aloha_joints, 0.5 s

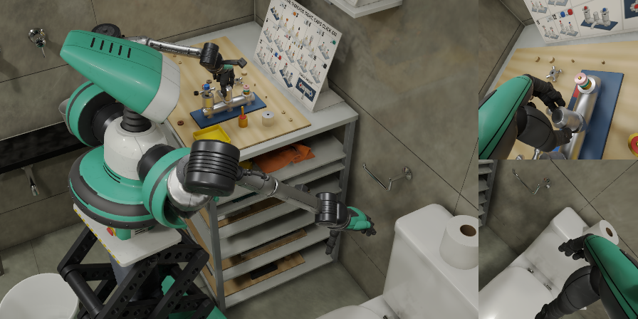R joints 26 147 -51 128 -7 13 129, 362 -468 933, 0 0 -100, 100 0 0, 96, tips 15 -12 123, 21 106 124, 4 106 125, -13 107 122, -28 104 102. L joints 120 58 -108 114 62 -85 92, 546 256 939, 0 -1 -100, -81 -58 1, 33, tips 15 -22 125, 24 -70 125, 6 -70 126, -10 -40 66, -21 -40 59. Torso joints 197. Base. Camera -407 -1041 2045, 45 59 -67, 77 -63 -4
[2.091, 1.016, -1.886, 1.981, 1.080, -1.479, 1.613, 0.34, 0.015, -0.022, 0.125, 0.024, -0.070, 0.125, 0.006, -0.070, 0.126, -0.010, -0.040, 0.066, -0.021, -0.040, 0.059, 0.448, 2.566, -0.892, 2.231, -0.120, 0.235, 2.246, 1.00, 0.015, -0.012, 0.123, 0.021, 0.106, 0.124, 0.004, 0.106, 0.125, -0.013, 0.107, 0.122, -0.028, 0.104, 0.102, 0.197, 0.000, 0.000, 0.000]

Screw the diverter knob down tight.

[2.080, 0.970, -1.880, 1.953, 1.085, -1.552, 1.710, 0.30, 0.015, -0.024, 0.124, 0.024, -0.068, 0.125, 0.006, -0.067, 0.126, -0.010, -0.040, 0.066, -0.021, -0.039, 0.059, 0.447, 2.563, -0.891, 2.230, -0.120, 0.235, 2.246, 1.00, 0.015, -0.012, 0.123, 0.021, 0.106, 0.124, 0.004, 0.106, 0.125, -0.013, 0.107, 0.122, -0.028, 0.104, 0.102, 0.197, 0.000, 0.000, 0.000]
